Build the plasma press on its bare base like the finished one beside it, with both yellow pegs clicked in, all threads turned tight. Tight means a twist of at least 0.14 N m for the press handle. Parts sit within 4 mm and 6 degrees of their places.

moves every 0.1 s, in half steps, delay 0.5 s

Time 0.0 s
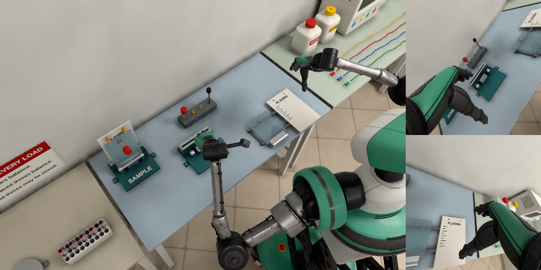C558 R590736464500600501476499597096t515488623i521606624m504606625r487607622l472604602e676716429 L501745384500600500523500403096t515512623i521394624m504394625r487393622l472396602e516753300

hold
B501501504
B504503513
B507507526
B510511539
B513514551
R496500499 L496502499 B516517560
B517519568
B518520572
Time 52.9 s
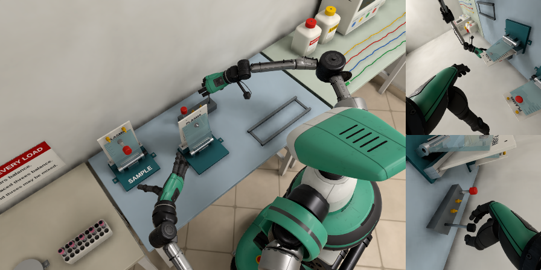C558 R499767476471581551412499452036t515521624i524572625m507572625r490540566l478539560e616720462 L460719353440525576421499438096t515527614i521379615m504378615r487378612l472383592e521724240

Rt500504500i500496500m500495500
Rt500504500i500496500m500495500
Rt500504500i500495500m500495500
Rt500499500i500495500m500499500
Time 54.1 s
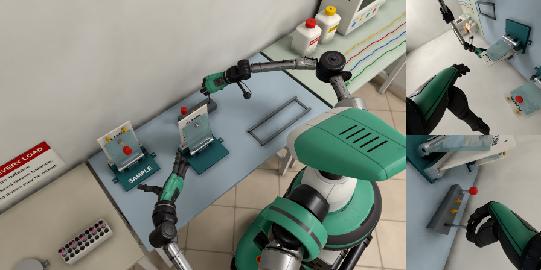C558 R499767476472581551412499452016t515529624i524561626m506559626r490540565l479539559e616720462 L460719353440525576421499438096t515527614i521379615m504378615r487378612l472383592e521724241

R500464500l500500498
R504466497496502503500i498490496r500501497l500501498
R509470491491506504500t502521493i498489496m499489495
R517476484481510506500l500501499
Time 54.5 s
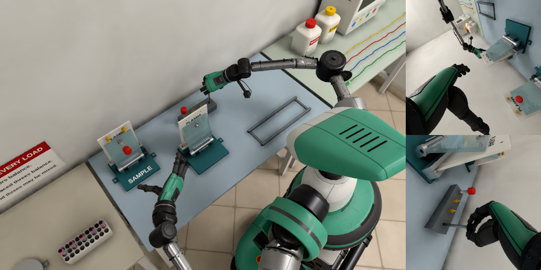C558 R499764476471581551412499452014t516530624i524561625m507558626r490540561l479539556e616719462 L460719353440525576421499438096t515527614i521379615m504378615r487378612l472383592e521724241

R526484480474514507500
R530492477471516508500r499501499l500501499
R532498478470516509500
R533504476469516511500
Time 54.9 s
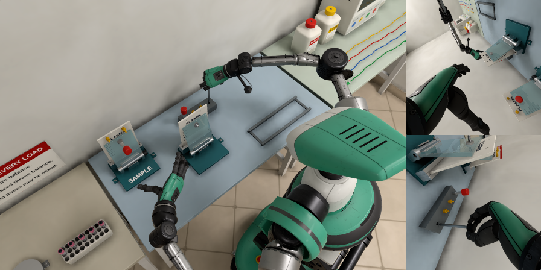C558 R499757476471582550412498453014t515531624i524561625m506558625r491540558l479540553e617716462 L460719353440525576421499438096t515527614i521379615m504378615r487378612l472383592e521724241

R533506476469516511500r500502499e547508500
R533508479470516509500e544508498
R533512479470516509500e542514497
R533514481470516509500e543512495
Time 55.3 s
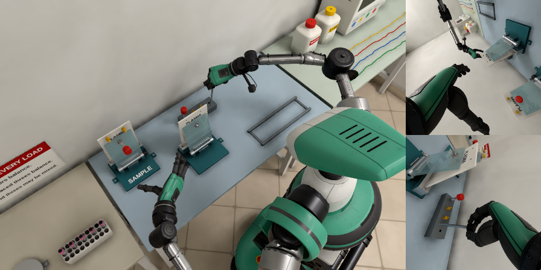C558 R504753471471588539408486463014t515530624i524561625m506558625r490541557l479541552e623716462 L460719353440525576421499438096t515527614i521379615m504378615r487378612l472383592e521724241

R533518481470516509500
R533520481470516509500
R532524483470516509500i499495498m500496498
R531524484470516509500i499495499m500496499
